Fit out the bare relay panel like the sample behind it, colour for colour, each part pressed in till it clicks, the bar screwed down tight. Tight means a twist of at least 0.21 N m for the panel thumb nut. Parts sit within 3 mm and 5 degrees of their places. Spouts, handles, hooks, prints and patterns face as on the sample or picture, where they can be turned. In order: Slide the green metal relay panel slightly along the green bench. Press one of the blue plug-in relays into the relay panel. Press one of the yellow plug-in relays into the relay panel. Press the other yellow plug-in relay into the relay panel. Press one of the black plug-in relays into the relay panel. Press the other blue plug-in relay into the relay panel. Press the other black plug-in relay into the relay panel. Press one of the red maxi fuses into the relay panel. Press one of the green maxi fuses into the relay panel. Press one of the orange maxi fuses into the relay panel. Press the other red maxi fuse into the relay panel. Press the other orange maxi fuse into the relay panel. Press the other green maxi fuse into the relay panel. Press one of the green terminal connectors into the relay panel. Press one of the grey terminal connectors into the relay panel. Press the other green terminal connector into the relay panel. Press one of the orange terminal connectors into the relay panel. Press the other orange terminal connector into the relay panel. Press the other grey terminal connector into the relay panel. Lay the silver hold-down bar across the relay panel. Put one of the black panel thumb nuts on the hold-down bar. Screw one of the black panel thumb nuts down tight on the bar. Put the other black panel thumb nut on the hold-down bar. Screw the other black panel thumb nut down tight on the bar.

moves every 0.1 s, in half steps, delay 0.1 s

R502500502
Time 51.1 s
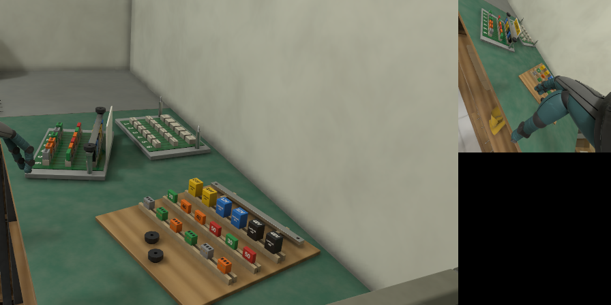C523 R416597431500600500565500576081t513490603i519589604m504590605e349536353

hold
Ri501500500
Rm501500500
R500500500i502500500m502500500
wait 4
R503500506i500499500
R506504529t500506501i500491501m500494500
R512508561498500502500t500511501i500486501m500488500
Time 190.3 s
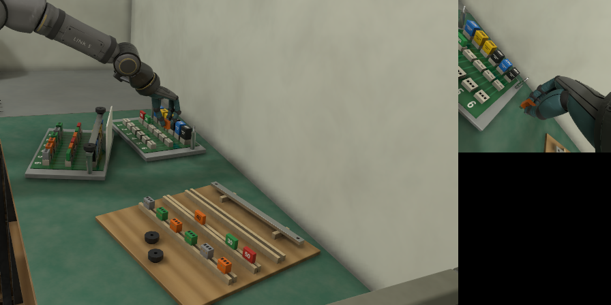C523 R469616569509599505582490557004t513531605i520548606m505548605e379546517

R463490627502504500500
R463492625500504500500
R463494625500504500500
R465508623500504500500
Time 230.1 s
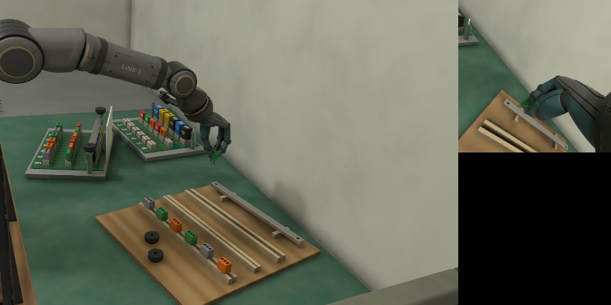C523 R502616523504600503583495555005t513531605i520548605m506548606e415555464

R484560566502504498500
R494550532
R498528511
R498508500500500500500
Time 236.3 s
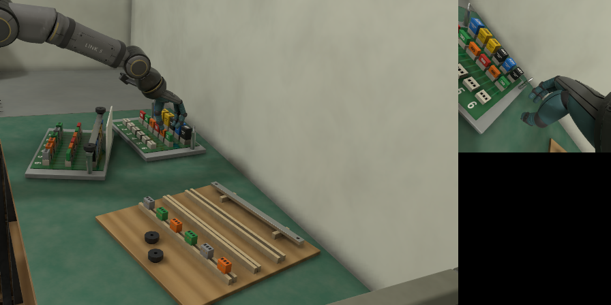C523 R473619560504600503579495561029t513518604i521560606m506561605e386550506

R510502364498498502500
R510500364498498502500
R510502364498498502500
R510502364498498502500
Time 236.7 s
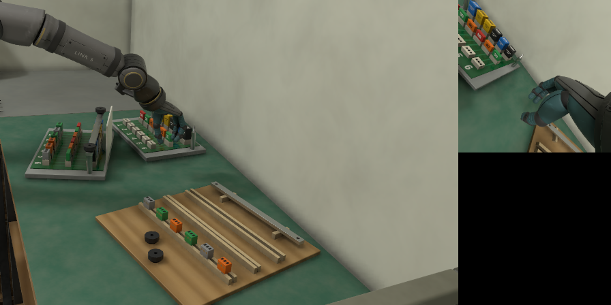C523 R475620537503600503578496562029t513519605i521560606m506560606e385548492

R510502364498498502500
R510500364498498502500
R511500366498498502500
R511502366498498502500
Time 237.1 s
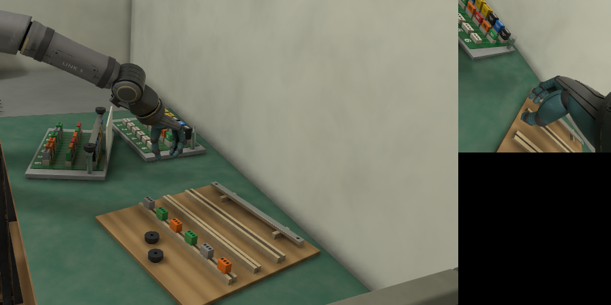C523 R477620514502600502577498563029t513519605i521560606m506560606e384550481

R511506366498498502500
R512520369
R509536378498498502500
R507556407
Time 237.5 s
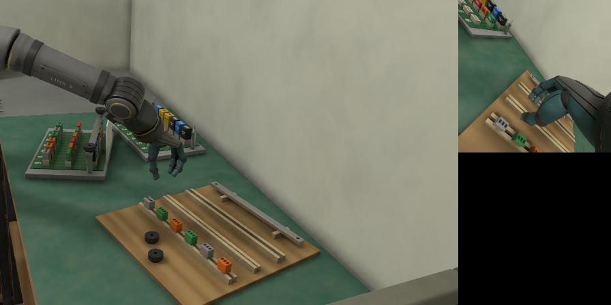C523 R478623491500600501577499564029t513519605i521560606m506560606e385556472

R504566438
R503552473
R502530489
hold
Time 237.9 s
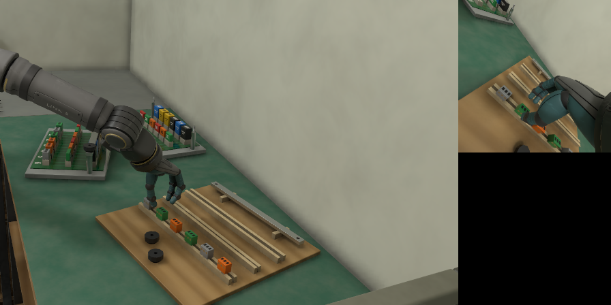C523 R479632483500600501576499565029t513519605i521560606m506560606e386562468

hold
hold
R500510500
R500524500498502500500
R500530500
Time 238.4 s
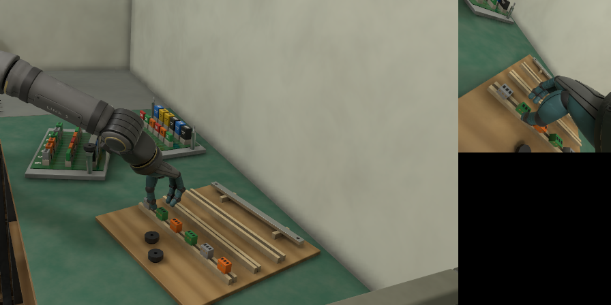C523 R479633483500600501577500564029t513519605i521560606m506560606e387563468

R500528502
hold
hold
hold
